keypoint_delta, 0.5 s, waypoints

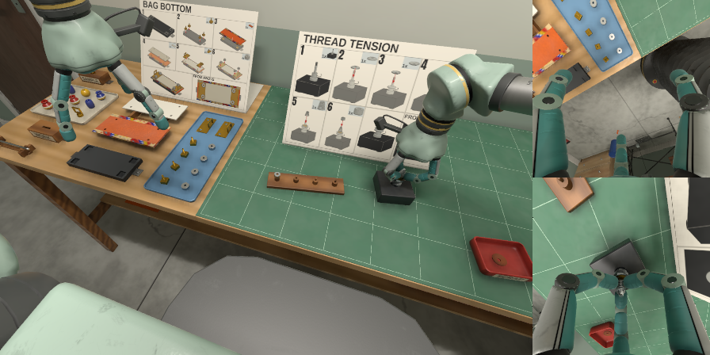R 321 464 391, 0 100 0, 92 0 40, 11, tips 0 -14 132, 11 6 133, -13 7 133. L -250 262 361, 0 100 0, 95 0 -32, 142, tips 0 82 147, 71 -41 147, -71 -41 147. Base. Camera 1332, 0 77 64, 100 0 0

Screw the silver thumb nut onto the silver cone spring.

R493463501492499497510499505t500495500i505503500m497502500 L500500500 B500500500
